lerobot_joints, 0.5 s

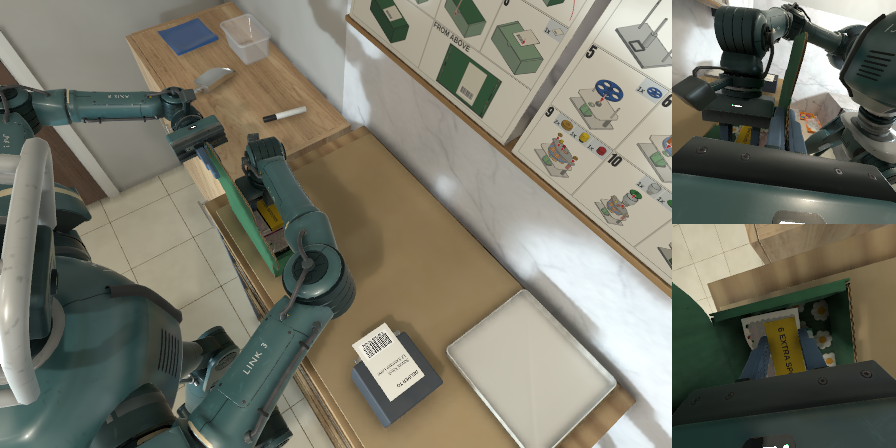R joints 97 -15 -105 64 -71 64 -10, 428 202 54, -2 25 -97, 99 -9 -4, 39. L joints 63 83 -77 104 -7 73 -104, 364 240 178, -8 -99 -8, -100 9 -4, 2. Torso joints 357. Base. Camera 215 -308 815, 35 40 -85, 78 -63 2
{"right_j1.pos": 96.9, "right_j2.pos": -14.7, "right_j3.pos": -105.0, "right_j4.pos": 63.9, "right_j5.pos": -71.4, "right_j6.pos": 64.3, "right_j7.pos": -9.6, "right_grip.pos": 36, "left_j1.pos": 62.8, "left_j2.pos": 83.2, "left_j3.pos": -76.6, "left_j4.pos": 104.2, "left_j5.pos": -7.4, "left_j6.pos": 73.0, "left_j7.pos": -103.9, "left_grip.pos": 2, "t1.pos": 357.1, "forward.pos": 0.0, "left.pos": 0.0, "turn_left.pos": 0.0}

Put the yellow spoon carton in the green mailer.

{"right_j1.pos": 97.1, "right_j2.pos": -12.6, "right_j3.pos": -105.2, "right_j4.pos": 66.4, "right_j5.pos": -71.8, "right_j6.pos": 63.7, "right_j7.pos": -9.4, "right_grip.pos": 34, "left_j1.pos": 62.8, "left_j2.pos": 83.2, "left_j3.pos": -76.6, "left_j4.pos": 104.2, "left_j5.pos": -7.4, "left_j6.pos": 73.0, "left_j7.pos": -103.9, "left_grip.pos": 0, "t1.pos": 357.0, "forward.pos": 0.0, "left.pos": -0.1, "turn_left.pos": 0.0}
